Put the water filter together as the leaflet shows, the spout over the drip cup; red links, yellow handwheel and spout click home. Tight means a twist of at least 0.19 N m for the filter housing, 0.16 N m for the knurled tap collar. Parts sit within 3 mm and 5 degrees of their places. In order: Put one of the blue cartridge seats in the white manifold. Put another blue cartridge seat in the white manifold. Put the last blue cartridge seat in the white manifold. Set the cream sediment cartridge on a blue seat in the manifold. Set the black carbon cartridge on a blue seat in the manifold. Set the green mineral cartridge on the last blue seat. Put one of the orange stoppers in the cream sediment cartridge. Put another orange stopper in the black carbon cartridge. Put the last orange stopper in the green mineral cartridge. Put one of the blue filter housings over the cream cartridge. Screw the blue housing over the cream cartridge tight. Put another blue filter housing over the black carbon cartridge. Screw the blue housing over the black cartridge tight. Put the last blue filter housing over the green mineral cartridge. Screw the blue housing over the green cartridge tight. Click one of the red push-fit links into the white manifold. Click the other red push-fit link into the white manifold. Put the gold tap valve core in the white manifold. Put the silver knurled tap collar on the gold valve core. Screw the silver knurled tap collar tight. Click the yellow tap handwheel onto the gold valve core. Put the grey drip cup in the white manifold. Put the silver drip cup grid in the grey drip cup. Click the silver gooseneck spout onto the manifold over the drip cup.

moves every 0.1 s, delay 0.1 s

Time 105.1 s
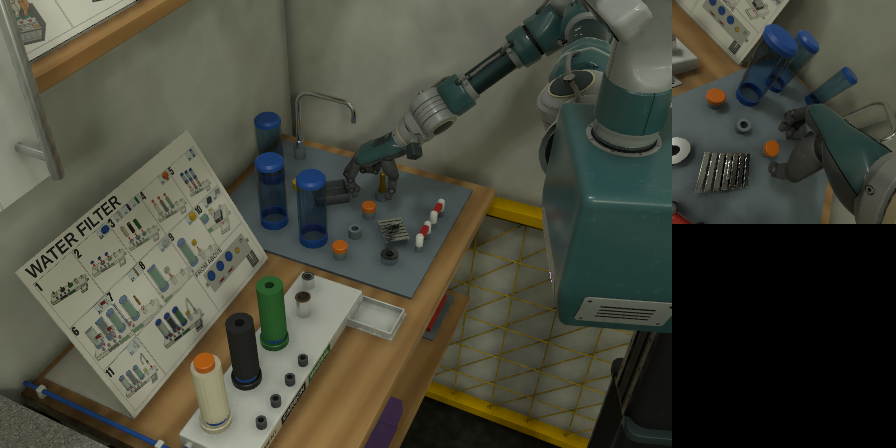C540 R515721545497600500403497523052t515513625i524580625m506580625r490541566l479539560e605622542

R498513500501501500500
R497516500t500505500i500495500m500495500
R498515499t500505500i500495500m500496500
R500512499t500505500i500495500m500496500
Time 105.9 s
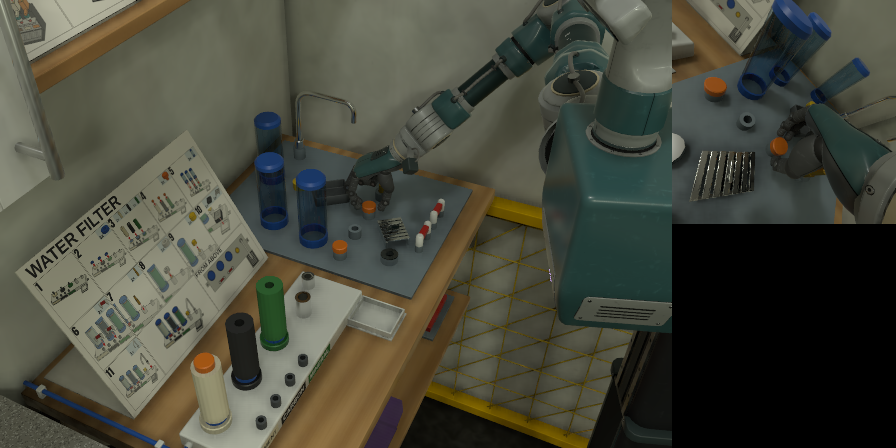C540 R514729545497600501403497524030t515524625i524568626m507569625r490541566l479539560e600626544

Rt500506500i500494500m500495500
Rt500501499i500499499m500495500
Rt501505498i500497499m500499499
Rt501512496i499495498m500497498r500500498l500501498
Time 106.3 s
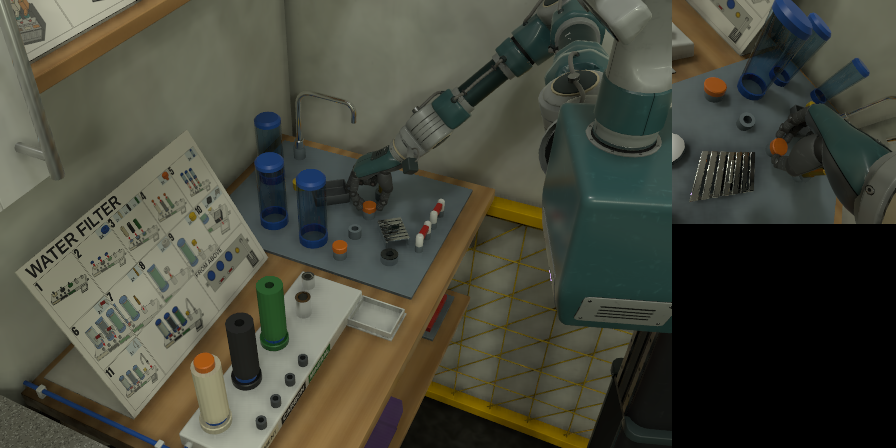C540 R514729545497600501403497524025t515526625i524566625m507565626r490541566l479539560e600626544

Rt502518495i499491498m499494497r500500497l501500497
Rt502518495i498490497m499492497l501501497
Rr500500497l501501497
Rr500500497
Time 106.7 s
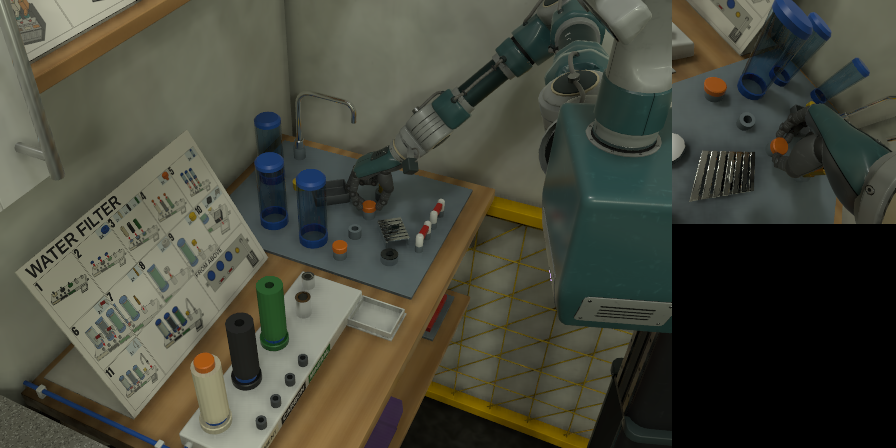C540 R514729545497600501403497524022t515528624i524565625m506565625r490541563l479540556e600626544

Rl500500498
R500498499r500500497l500500498
R501489498
R501477498r500501497l500501498
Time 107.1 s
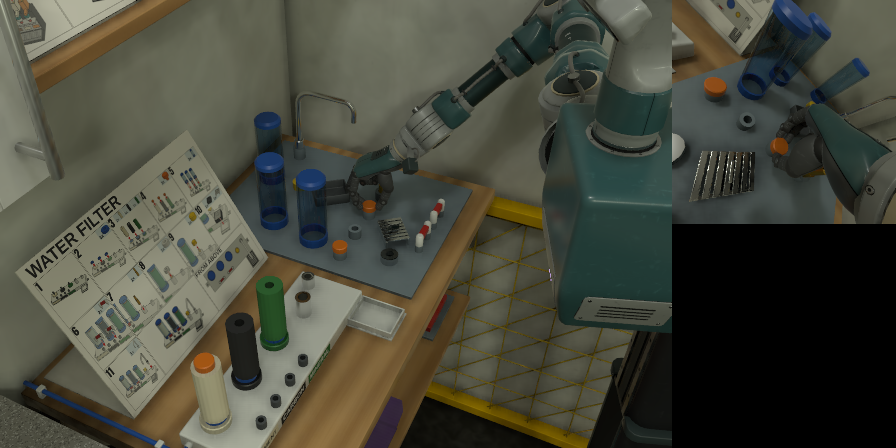C540 R514728545497600501403497524022t515528624i523565625m506565625r490541559l479540554e601625544

R500463497e520488494
R499454493500499501500e520484493
R497450485500498500500t501517496r499501499l500501499e518483493
R495452476500496500500e513486494
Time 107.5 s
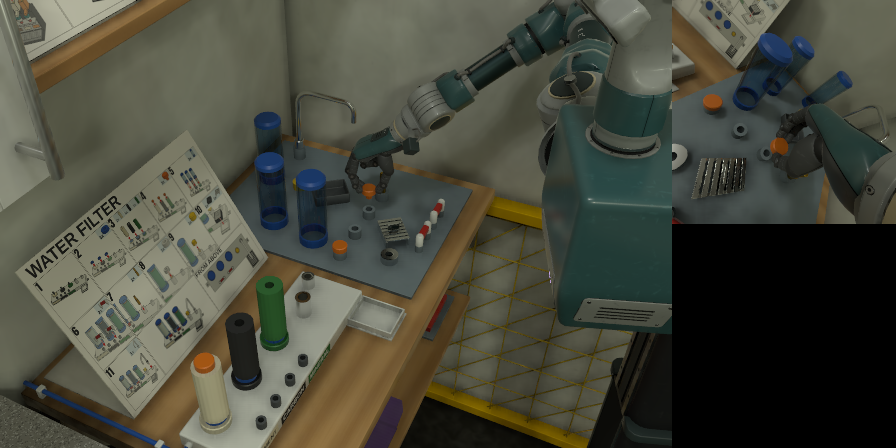C540 R513712544496600501403496523022t515528624i523565625m506565625r490541557l478541552e609619541

R491461464500495500500e508494497
R489470455500494500500t502517495r500501499e500501500
R486480449500493500500e490507504
R486487447500492500500
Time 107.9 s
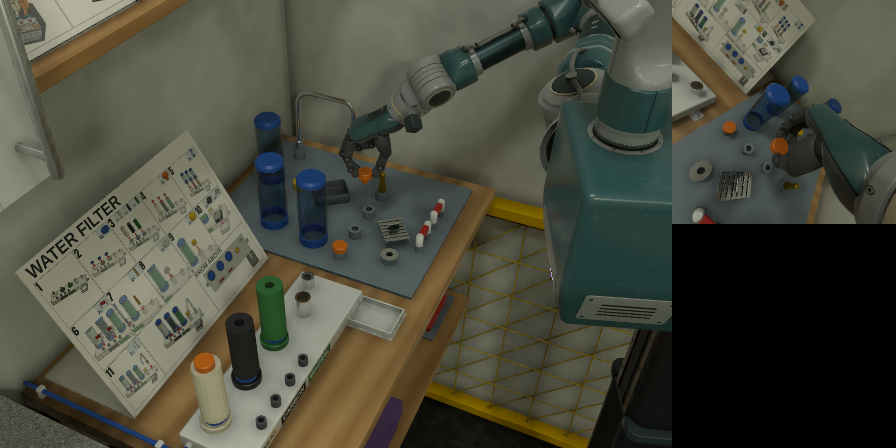C540 R509697528496600501401496516022t514528624i523565625m506565625r490542556l478542551e609619541

R484490446500492500500
R483491446499492499500
R482491446499492499500
R482491447500492500500
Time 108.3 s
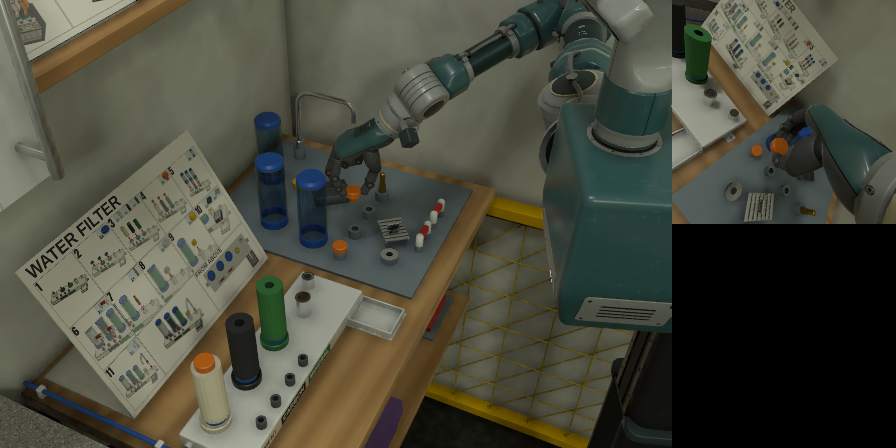C540 R503693506497600500400497505022t514528624i523565625m506565625r490543556l478542551e596624545

R480491448500492501500
R478491448500492500500
R477491449500492500500
R475491450500493500500e442515494
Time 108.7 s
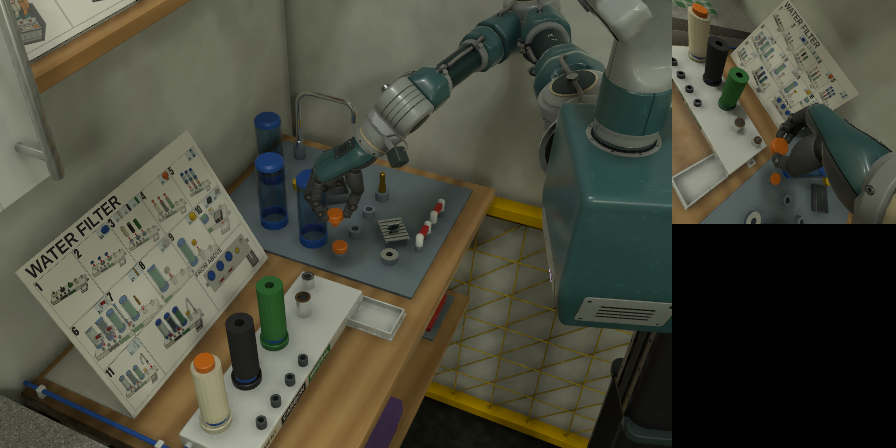C540 R494689484497600500400497493022t514528624i523565625m506565625r490543556l478542551e574633545

R473491451500493500500e441510490
R472491452500492500500
R470491454500492500500
R469491455500492501500
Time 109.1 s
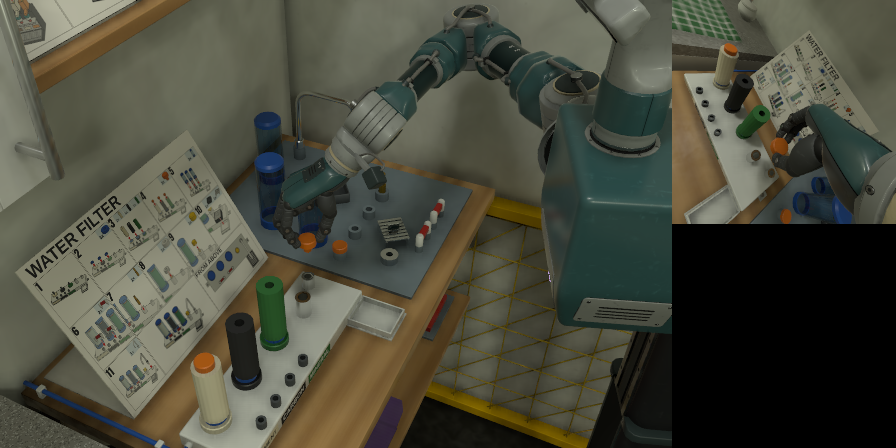C540 R482686464497600499402497482022t514528624i523565625m506565625r490543556l478542551e548637538

R468491455500492501500
R467490455500493501500
R467491456500493501500e456499468
R470495459500493500500e463498470
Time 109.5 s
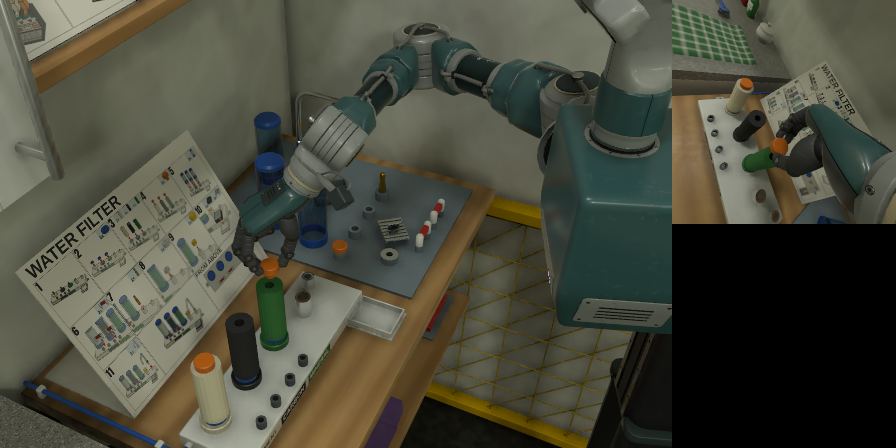C540 R469682448497600499404497473022t514528624i523565625m506565625r490543556l478542551e532639529

R479507470500495500500
R489518482500497501500
R497520493
R500515498
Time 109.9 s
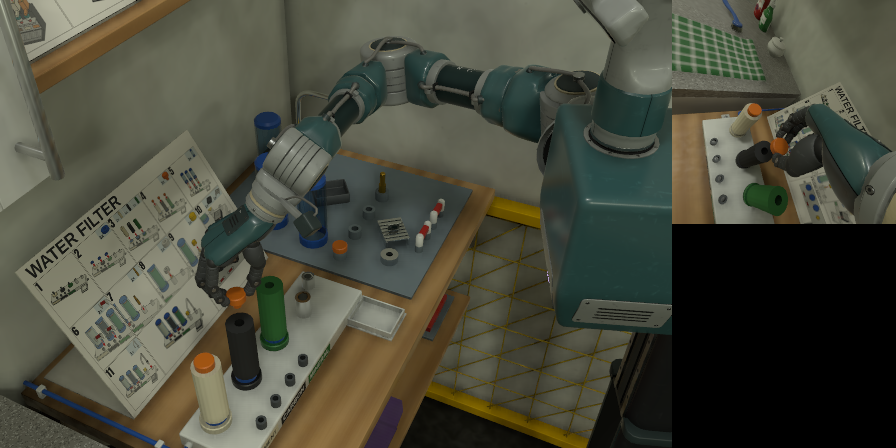C540 R460685435497600499406497465022t514528624i523565625m506565625r490543556l478542551e521640519

R501508499
hold
hold
hold
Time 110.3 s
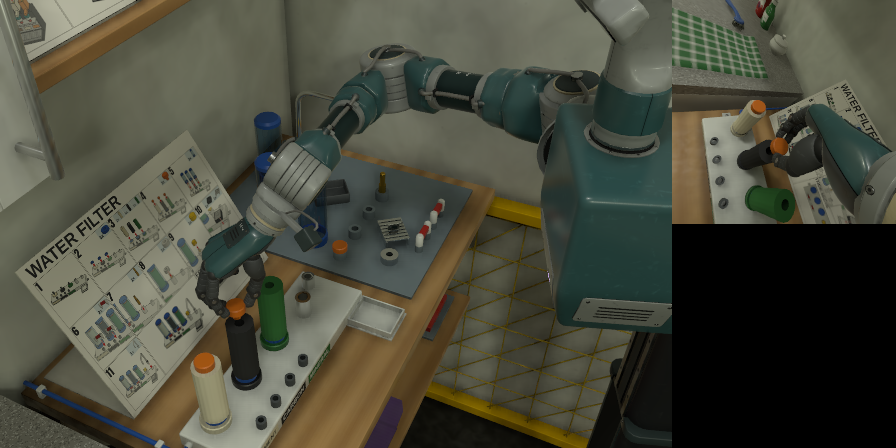C540 R459689435497600499406496465022t514528624i523565625m506565625r490543556l478542551e521642518

hold
R502502498499500499500
R502506498498500498500
R502507498
R502507498
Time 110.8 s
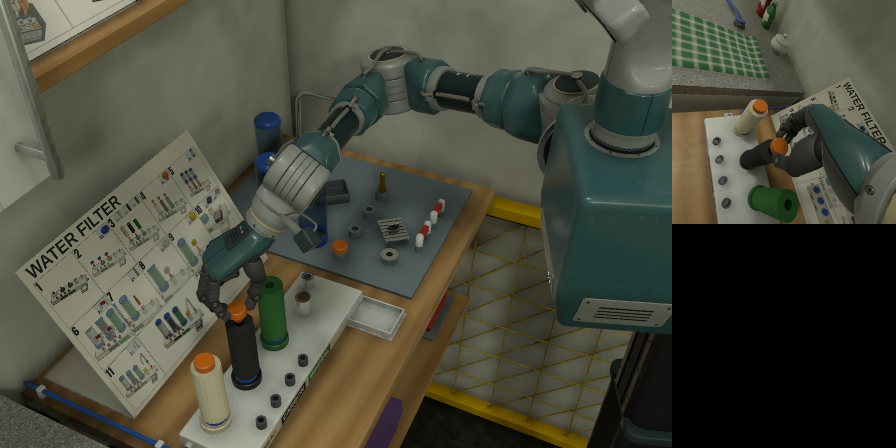C540 R460691434498600497406498465022t514528624i523565625m506565625r490543556l478542551e521643518

R501507498
R501508499
R501507499
R501506499
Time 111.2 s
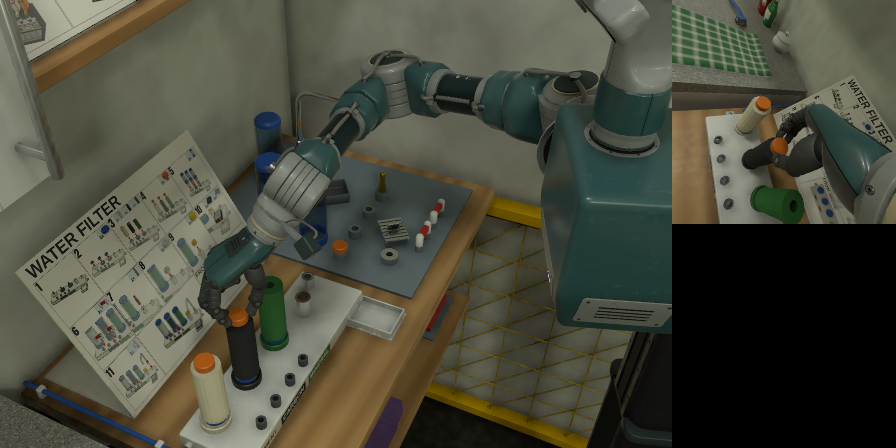C540 R460694434498600497406498465022t514528624i523565625m506565625r490543556l478542551e522645518

R501504499
hold
hold
hold
R501499498500501500500t500509498i499495499m500496499
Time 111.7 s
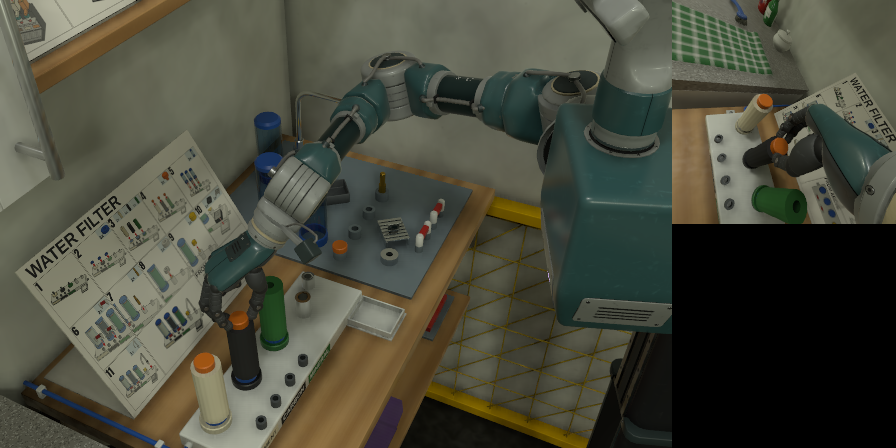C540 R460695434498600497406498465022t514528624i523565625m506565625r490543556l478542551e522646518

R501499498500502500500t499500500i500499500m500499500
Rt500499500i500501500m500501500
R501497499t500499500i500502500m500502500
R501487500t501499500i500503500m500503500
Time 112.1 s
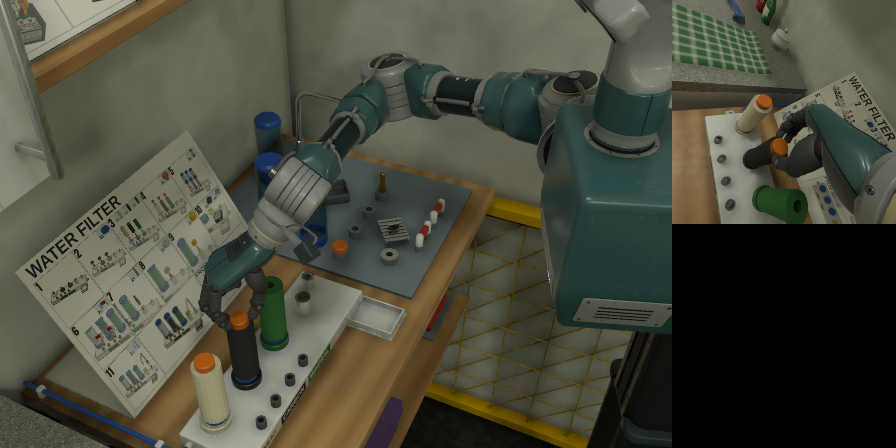C540 R460695434498600497406498467026t514525625i524567625m506567625r490543556l478542551e522646518

R502477502500501500500t501498500i500503500m500503500e499486503
R506476508500506500500t501492500i500508500m500508500r500500503l501498502
R510482515501512500500t500488500i500511500m500512500r500499504l500499503
R512491521501517500500m500509500r500497505l501498505
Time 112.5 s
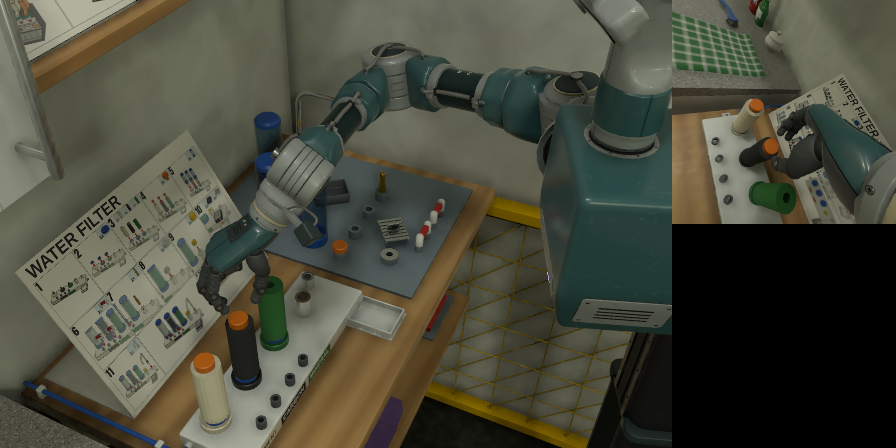C540 R461687437498600497404498473037t515521625i524573626m506573625r490542558l478541552e522642519

R513498522500518500500i500505500r500498505l500499504
R513502523500519500500r500500504
R513502523501519500500r500501503l500500502
R513502522501519499500r500500502
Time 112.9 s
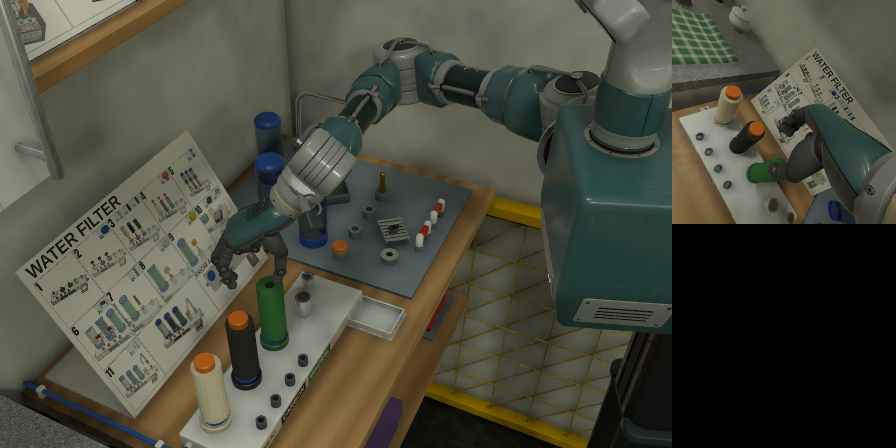C540 R467686448497600498400497503052t514513625i524580626m506580625r490541564l478540557e527642525

R513502522501519499500r500500502l500500502e509499508
R513502523501519500500e509498507
R513502522501519500500r500500501l501500501
R513502522501519500500
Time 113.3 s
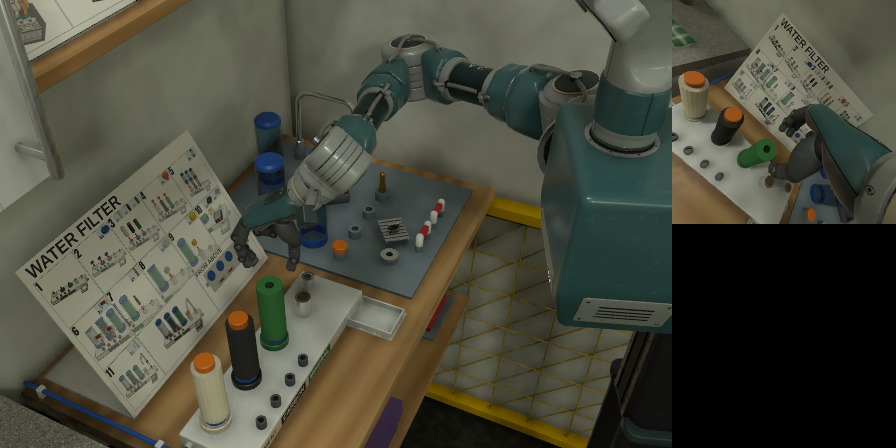C540 R472687458497600499405497530052t514513625i524580626m506580625r490541566l478540559e531642527

R513502522501519500500
R513502523500519500500
R513501523500519499500
R513501523501519499500
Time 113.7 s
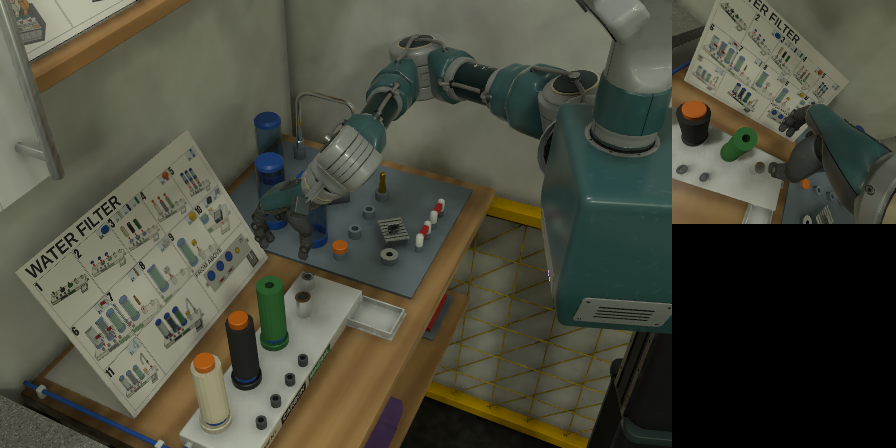C540 R477688469497600500417498555052t514513625i524580626m506580625r490541566l479540559e535643530

R513502522501519500500
R513502522501519500500e509498507
R513501522501519500500
R513501523501519499500
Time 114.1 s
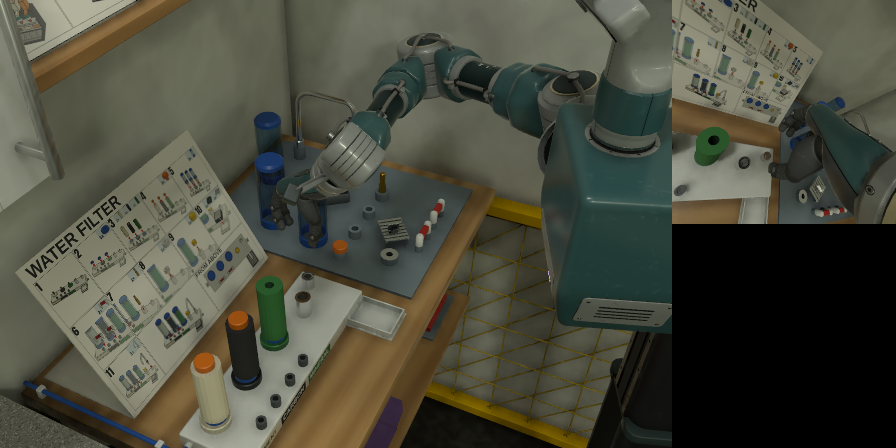C540 R481689477497600501433497574052t514513625i524580626m506580625r490541566l479540559e537643531

R513502523500519499500
R512502523500519500500e510495506
R513502522501519500500e509490507
R513501522501519499500e509487508
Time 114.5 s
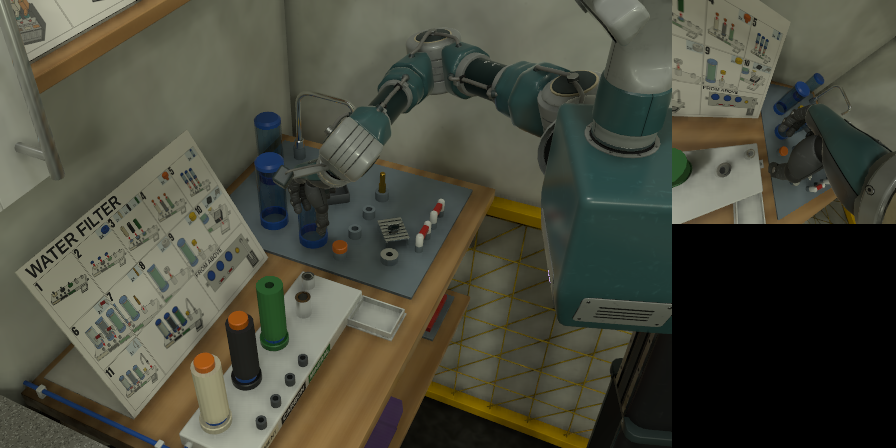C540 R487690488498600502455497589052t514513625i524580626m506580625r490541566l479540559e541643534

R513501523500519499500e511490507
R513502523500519499500e511489507
R513502523501519500500e510488506
R513504522501519500500e510488506
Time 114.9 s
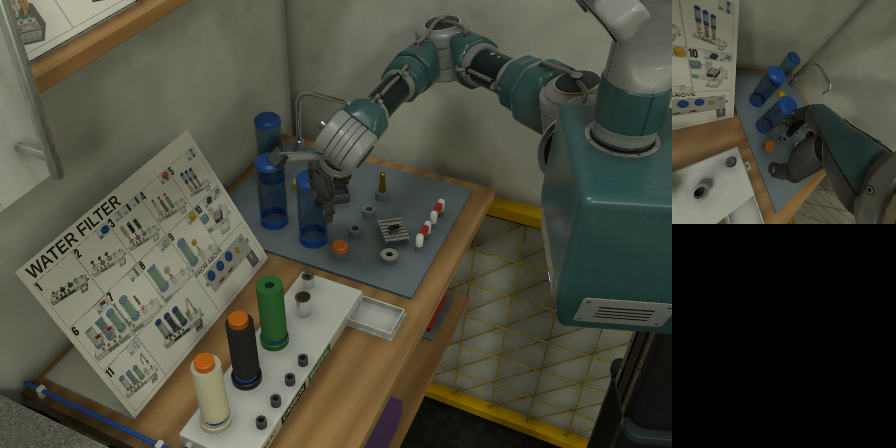C540 R492691499499600503485497599052t514513625i524580626m506580625r490541566l479540559e546637537

R512509522500519500500e511494505
R512518522500519499500e511499505
R512528522500518499500e509503503
R510539517501514500500
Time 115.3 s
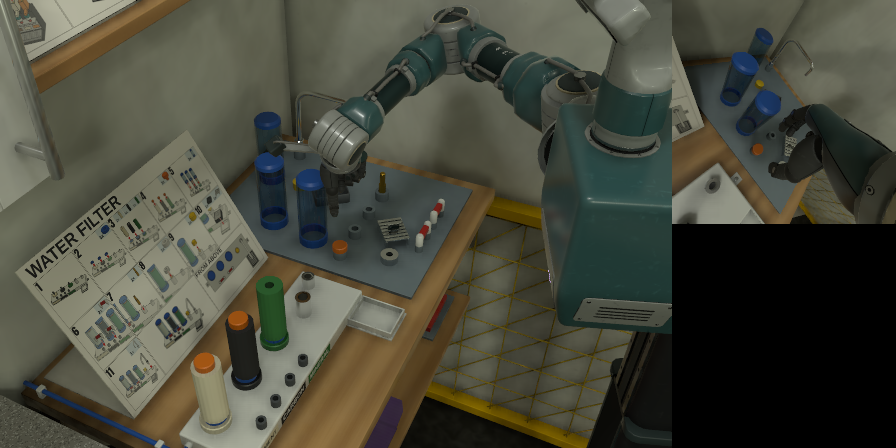C540 R497698509500600503513497599052t514513625i524580626m506580625r490541566l479540559e550635539

R507546511500509500500
R504544504500505500500
R502536500
R501525498
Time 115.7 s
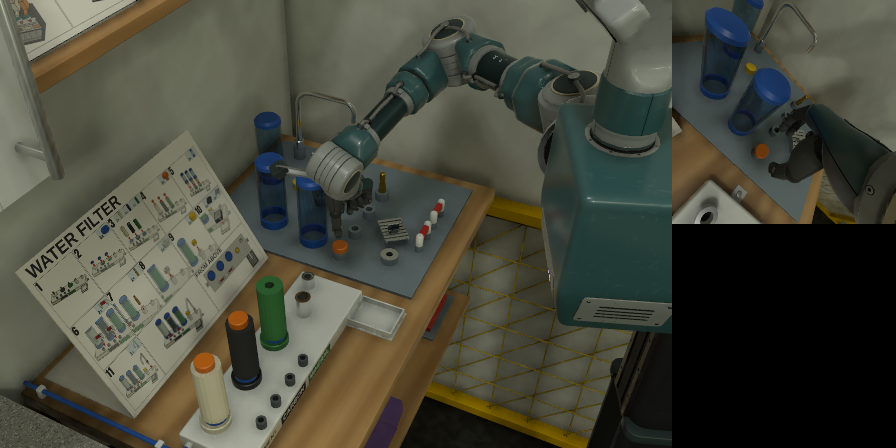C540 R499716512501600503522497598052t514513625i524580626m506580625r490541566l479540559e549642538

R501515499
R502506499
R501501499
hold
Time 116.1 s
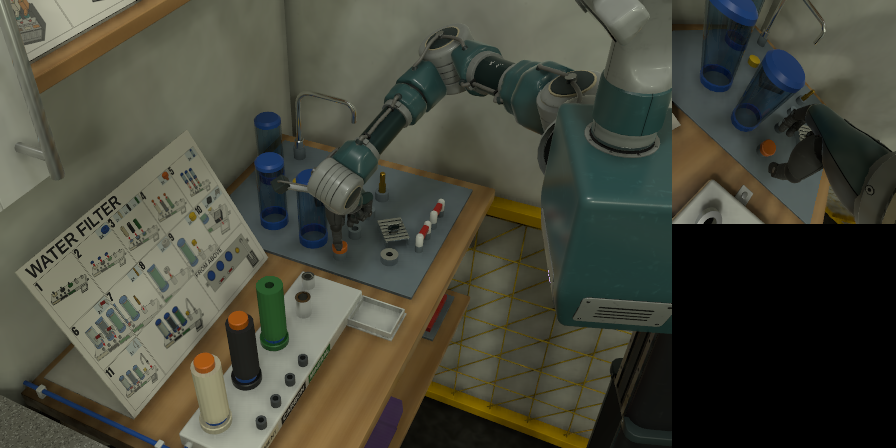C540 R499721512501600503522497598052t514513625i524580626m506580625r490541566l479540559e549644538

hold
hold
R499506500t501505500i500495500m501495500
R498513501
R498517501t500505500i500495500m500495500e495504497
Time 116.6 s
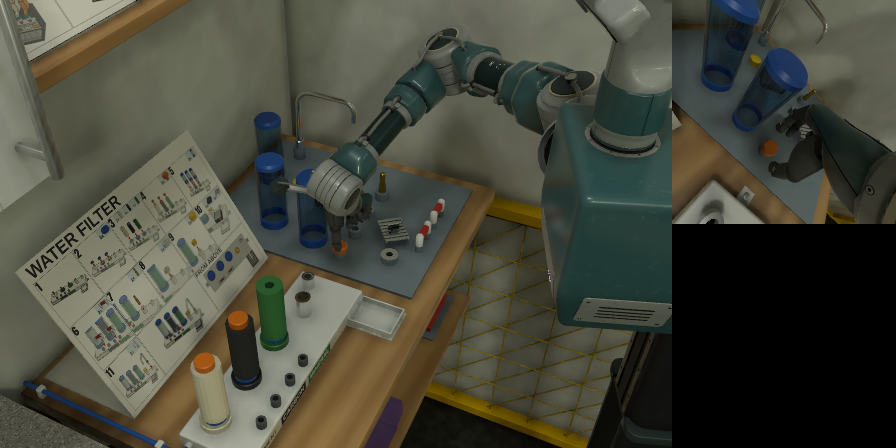C540 R498722513501600503522497598047t515515625i524577626m506577625r490541566l479540559e549644537

R499515500t500505500i500494500m500495500
R500511499t500504500i500494500m500495500
R502508499t500505500i500494500m500495500
Rt500505500i500494500m500495500
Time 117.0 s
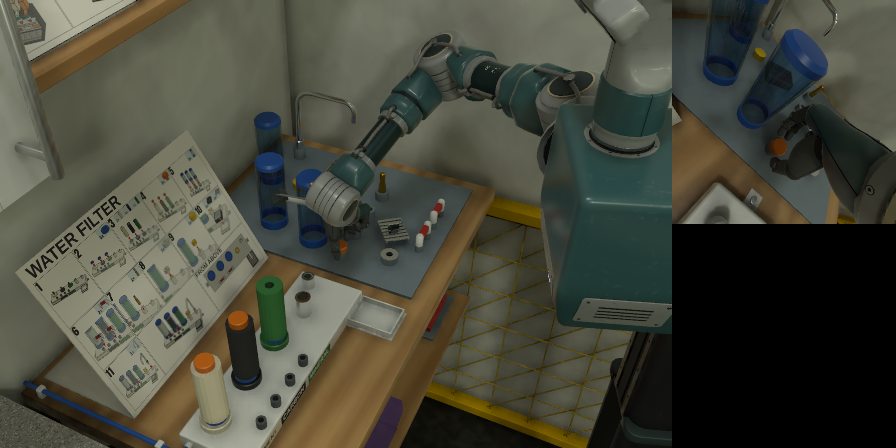C540 R498728513501600503522497598035t515521625i524570626m507571625r490541566l479540559e547646536

Rt500505500i500494500m500495500
R500499499t500505500i500494500m500495500
Rt500505499i500499499m500495500
Rt500502499i500497499m499500500
